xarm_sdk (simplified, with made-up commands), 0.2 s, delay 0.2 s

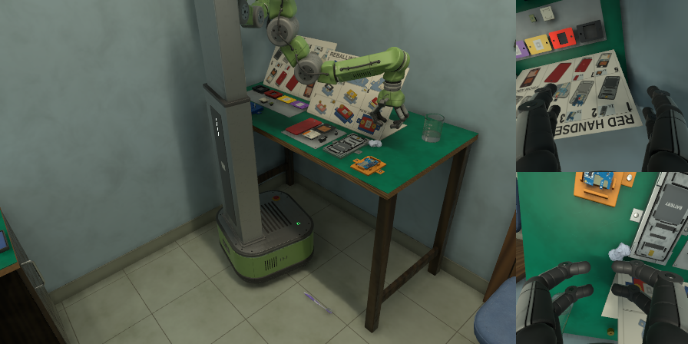R 360 -462 896, 0 0 -100, -47 88 0, 26, tips 18 -22 130, 18 20 130, -18 21 130, -18 -20 130. L 353 428 1087, 0 0 -100, 1 100 0, 126, tips 18 74 147, 18 -74 147, -18 -74 147, -18 74 147. Base. Camera -604 -1481 1585, 31 78 -54, 90 -42 -8
right.set_servo_cartesian([360.2, -461.9, 896.3, -179.9, 0.2, -151.8])
right.set_gripper_position(177)
right.move_thumb(18.4, -21.8, 130.4)
right.move_index(18.4, 20.5, 130.3)
right.move_middle(-18.4, 20.7, 130.3)
right.move_ring(-18.4, -20.3, 130.3)
left.set_servo_cartesian([353.1, 428.0, 1086.8, -179.9, 0.2, 179.6])
left.set_gripper_position(850)
left.move_thumb(18.4, 74.0, 146.6)
left.move_index(18.4, -74.1, 146.5)
left.move_middle(-18.4, -74.1, 146.5)
left.move_ring(-18.4, 74.1, 146.5)
base.move(0.0, 0.0, 0.0)

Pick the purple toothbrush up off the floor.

right.set_servo_cartesian([361.0, -462.1, 895.5, -180.0, 0.2, -151.8])
right.set_gripper_position(146)
right.move_thumb(18.4, -19.2, 129.2)
right.move_index(18.4, 15.5, 129.0)
right.move_middle(-18.4, 15.8, 129.1)
right.move_ring(-18.4, -15.3, 129.1)
left.set_servo_cartesian([353.9, 427.9, 1086.6, -179.9, 0.2, 179.6])
base.move(-1.6, -0.4, 0.1)
